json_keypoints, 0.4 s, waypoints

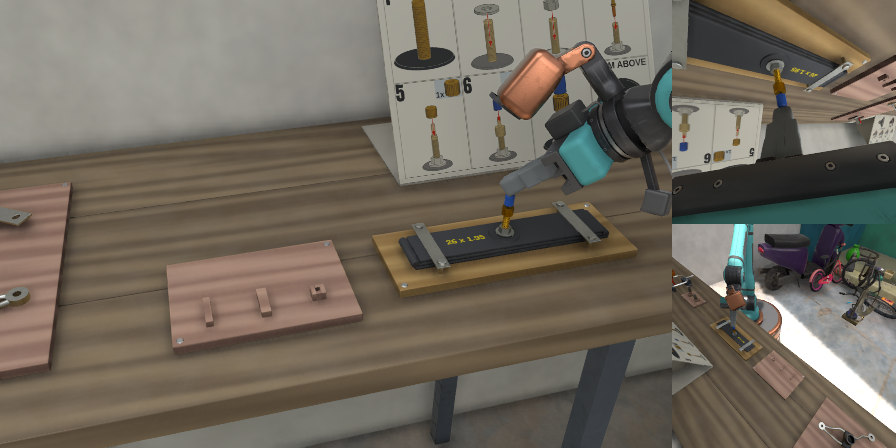R 559 184 96, 67 25 -69, -35 94 0, 0. Camera 151 756 504, 65 -50 -57, -61 -79 -1
{"arm": {"points": [478.1, 153.8, 179.5, 562.5, 174.7, 96.3, 555.5, 193.4, 96.2]}}

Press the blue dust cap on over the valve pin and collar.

{"arm": {"points": [480.2, 154.3, 191.0, 563.6, 174.8, 106.7, 556.6, 193.5, 106.6]}}
